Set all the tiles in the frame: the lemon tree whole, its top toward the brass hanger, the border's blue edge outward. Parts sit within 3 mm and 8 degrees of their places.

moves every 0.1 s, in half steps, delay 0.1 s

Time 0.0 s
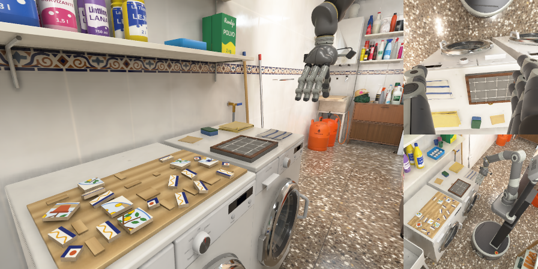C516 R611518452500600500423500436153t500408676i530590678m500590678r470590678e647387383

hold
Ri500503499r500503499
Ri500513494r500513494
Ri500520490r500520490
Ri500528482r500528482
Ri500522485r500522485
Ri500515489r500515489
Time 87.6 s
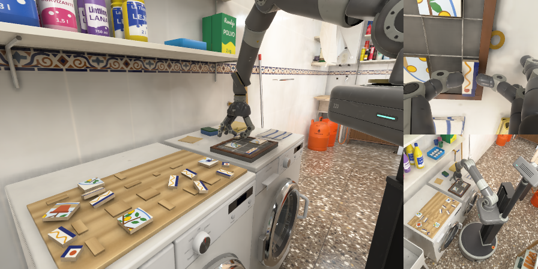C516 R545573501499600500425499567019t500477658i530594677m500519660r470594676e555440425

R500510498
R500506500
hold
R500500500
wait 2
R500500500t500503498m500495498
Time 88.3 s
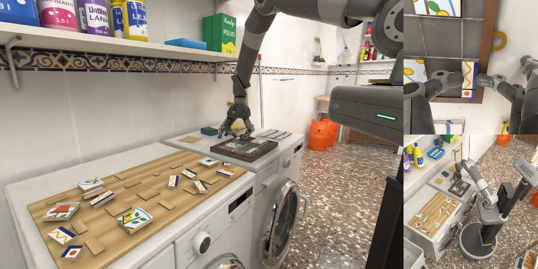C516 R545575501499600500425499567019t500477658i530594677m500519660r470594676e555441426

Rt500501500m500499500
Rt500498500m500502500
Rt500497500m500503500
hold
Rt500499500i500515492m500502500r500514493
R500496500t500494500i500522487m500508500r500520489
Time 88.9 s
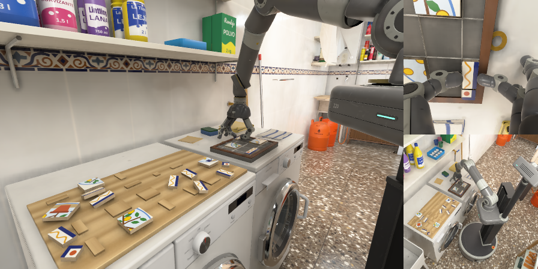C516 R545575501499600500425499567024t500475658i530594677m500521660r470594676e555441426

R500486500t500487503i500523486m500515504
R498476493t500487504i500516489m500514504r500517488
R491470485500502500500i500510492
R481470469500508502500i500505495r500509493
R466470446500512502500i500503497r500505496
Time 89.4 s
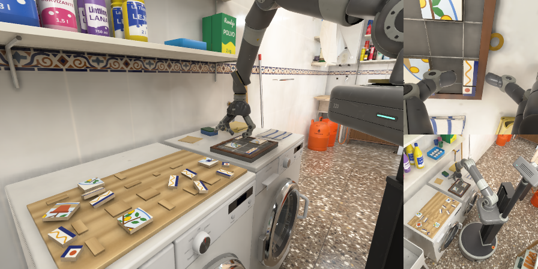C516 R544570499499600501426499567050t500463661i530621660m500536664r470619661e554437424

R451476422500516502500t500499499i500505496
R440482401499520504500t500500499i500505496
R434488391499522504500t500499500
R433490389499522504500t500500501
R433492389499522504500
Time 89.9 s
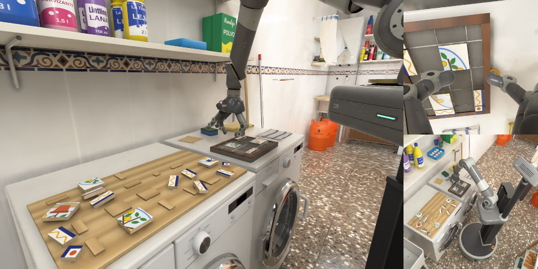C516 R530565477496600502438496579053t500461661i530624657m500537664r470624657e547423410

R432494391499524504500
R434496391499524504500
R433498389499522504500
R433500389501522504500e465480425
R433502389501522504500e463486423
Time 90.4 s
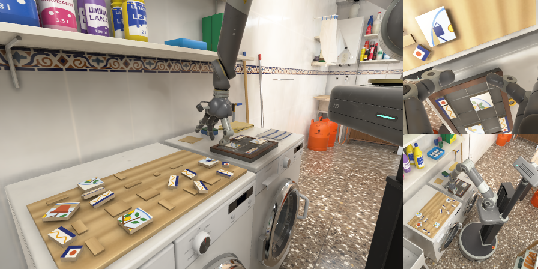C516 R512563447492600503458494590053t500461662i530623658m500537664r470624657e538414391

R431504388501522504500
R432506391501522504500
R432508391501522504500
R433510389501522504500
R437512394501522504500
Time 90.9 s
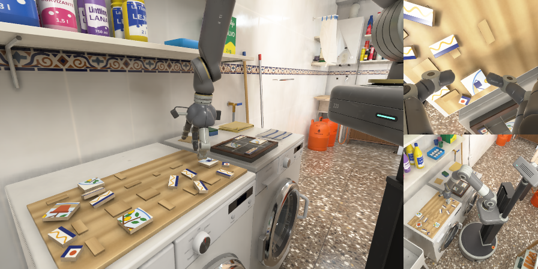C516 R491565413489599508481490598053t500461662i530623658m500537664r470624657e527412364

R444512408503518503500
R456516427501514502500
R466522446501512502500
R478524466
R486522480500504502500
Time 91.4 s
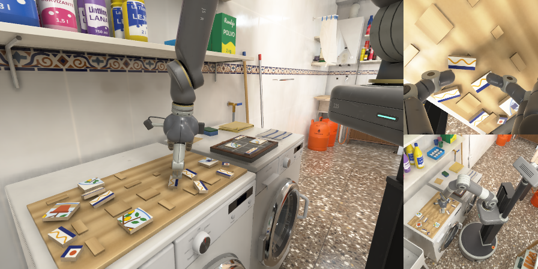C516 R479570392488599511497488599053t500461662i530623658m500537664r470624657e520417347

R494516490
hold
hold
R500500500
hold
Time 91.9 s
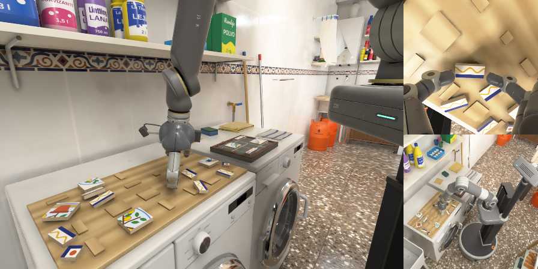C516 R477572391488599511498489599053t500461662i530623658m500537664r470624657e519418347

R500502500
R498506500
R498512500
R498514501
R500512502t500505496m500495496
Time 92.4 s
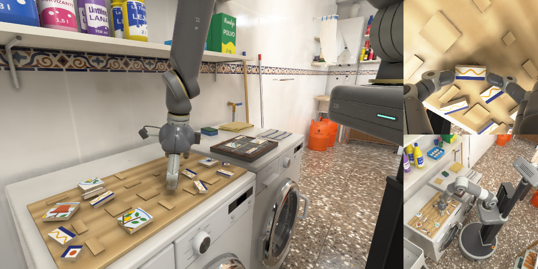C516 R477575391488599511498489599053t500461662i530623658m500537664r470624657e518420348

R500508500
Rt500504496
Rt500499501m500501500
R500502500t500500502i500499500m500497500r500497502
Ri500497503m500496500r500493506
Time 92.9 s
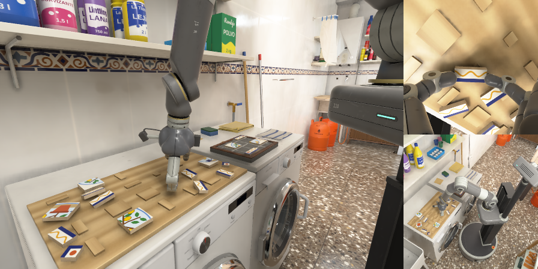C516 R477576391488599511498489599046t500464659i530623658m500534661r470624657e517420349

R500500500t500502499i500496503m500496498r500493506
Rt500503496i500498502m500495497r500494505
R500498500t500504496r500493505
R500494500i500496503m500494498
R502488500t500505498m500493498r500494504
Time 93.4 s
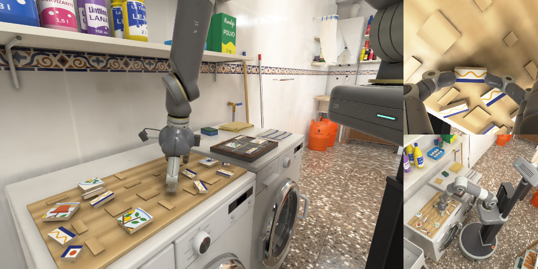C516 R477575391488599511498489599047t500464658i530618663m500533660r470614665e517420349

R502482500i500496503r500493504
R500478500i500494504m500491497r500492505
R500478500t500506498i500493505m500490497r500492505
R500482500500500498500i500493505r500493504
Rt500507497i500493504m500489496r500493504
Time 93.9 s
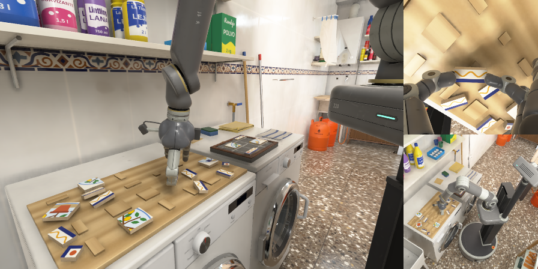C516 R477570391487599511498489599047t500464658i530610669m500533660r470604672e520417347

Rr500494503
Rr500495503
Ri500495502r500496502
R501494504500496500500i500494503
R505486512500490500500
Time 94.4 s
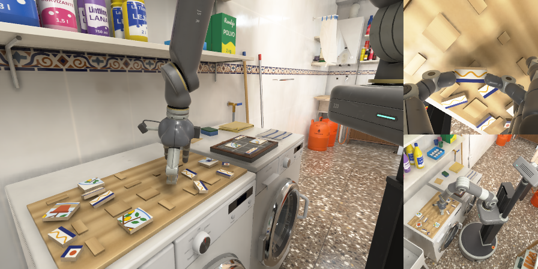C516 R477570391488599511498489599047t500464658i530601673m500533660r470596676e520417345

R516482527500480500500t500507498i500494503r500499500
R526482545498468500500
R534484562499456498500
R538486571499446498500
R542490574497442497500
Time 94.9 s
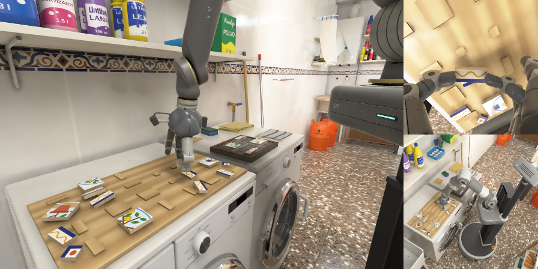C516 R483565402487599507468489594047t500464658i530595676m500533660r470595676e526412358

R543490578497440495500
R544492581499440496500
R544494581499440496500
R546496581501438496500e533508568
R544496581500438498500e532510563
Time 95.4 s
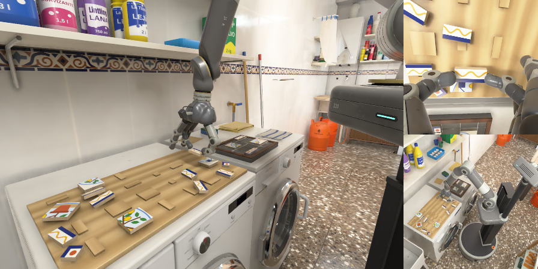C516 R495563424489599499421492561047t500464658i530595677m500533660r470595676e536411382

R545498579500440498500e532514561
R545500579501440496500e533516560
R545502579501440496500e531520557
R543502578503440497500
R543504578503440497500
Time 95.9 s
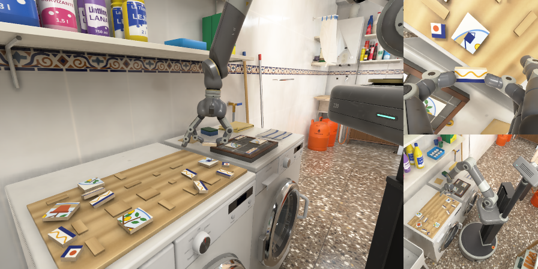C516 R508563448494600494400494500047t500464658i530595677m500533660r470595676e547416402

R545506579504440499500
R545508579504440499500
R543510578504440499500
R540510574504442499500
R536510564504450499500
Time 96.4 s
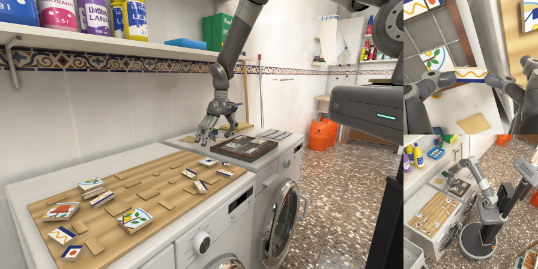C516 R519565467498600495414496450047t500464658i530595677m500533660r470595676e555422413

R529508550502460499500
R520508536502472500500
R511512521502484500500
R507518512502492500500
R503520505502496500500
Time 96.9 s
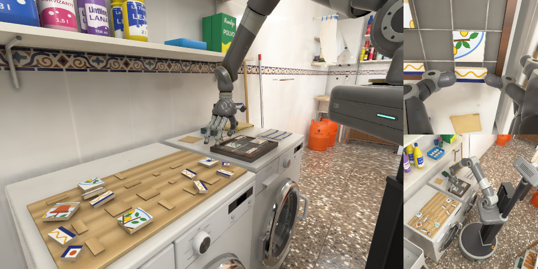C516 R525568478500600496432497427047t500464658i530595677m500533660r470595676e560428421

R501516502
R500510500
R500504500500500500500
hold
hold
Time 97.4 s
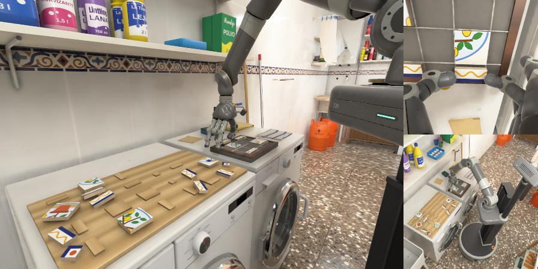C516 R526572479500600497433497426047t500464658i530595677m500533660r470595676e560430423

R500502498500498500500
R500506498
R500512500
R500512500
R500510500
R500506500
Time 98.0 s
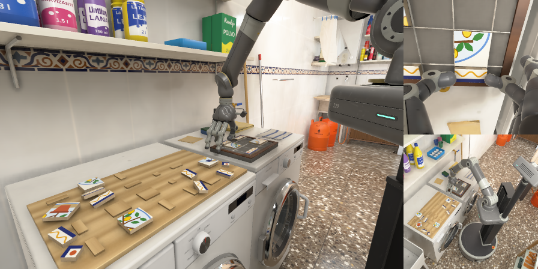C516 R526574478500600497434497425047t500464658i530595677m500533660r470595676e560432423

hold
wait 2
Rt500503499m500494498
Rt500501500m500499500
R500496500t500499502m500502500
R500488500t500497505m500503503
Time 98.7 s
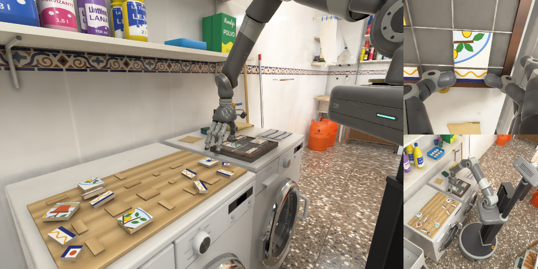C516 R526575478500600497433497425047t500464659i530595677m500533661r470595676e560432424

R495480495t500498503i500502499m500504504r500502499
R486472488t500499500i500516492r500515492
R471468476t500500499i500520488r500517491
R452472459i500521487r500516490
R430478442i500515488r500515489
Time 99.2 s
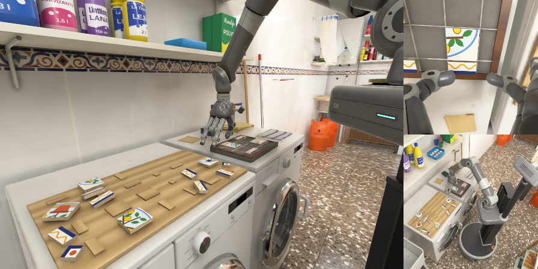C516 R521568475499600497433497425053t500462661i530610668m500538664r470609669e559428420

R410484429t500499501i500511491r500513490
R402488420r500509493
R401490418502500499500i500504497r500506496
R401492418
R401494416
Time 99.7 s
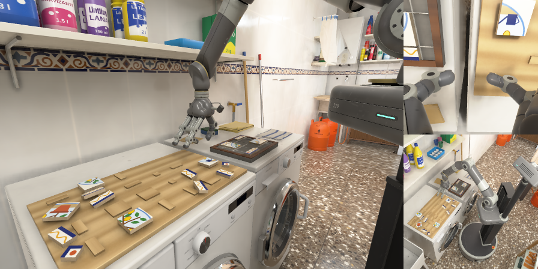C516 R496564454500600498433499425054t500461662i530625657m500538664r470624658e546423409

R401496418
R400496420
R401498418
R401500418
R401502418
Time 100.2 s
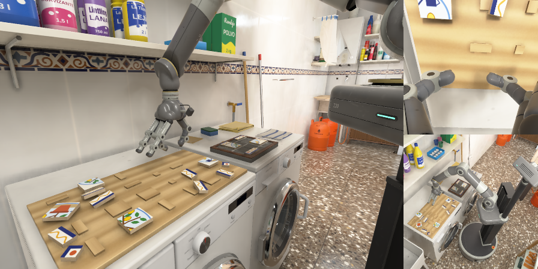C516 R469563431501600498433499425054t500461662i530625657m500538664r470625657e531426397

R403504418
R401504418501500502500
R401506418
R401508418
R400510420
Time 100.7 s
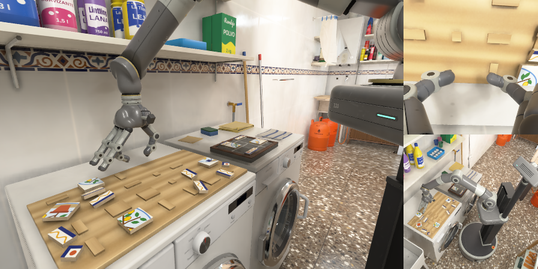C516 R441565409500600499433499426054t500461662i530625657m500538664r470625657e517435384

R407510424
R420512433
R437516447
R452520461
R467522473
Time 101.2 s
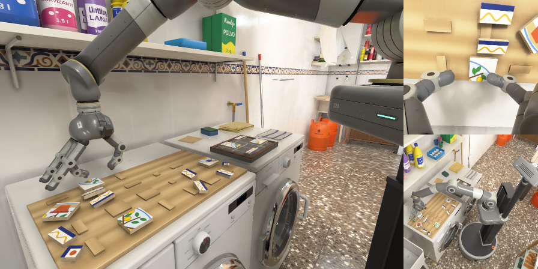C516 R419568391500600499433499426054t500461662i530625657m500538664r470625657e505451372

R481522485
R491516494
R498508500
hold
hold
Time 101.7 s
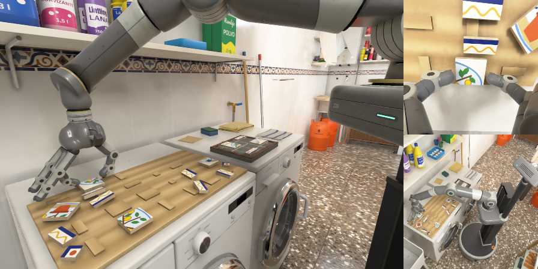C516 R416572388500600499433499426054t500461662i530625657m500538664r470625657e502459370

hold
R500504500
R498508500
R498512500
R500512500t500503497m500496496
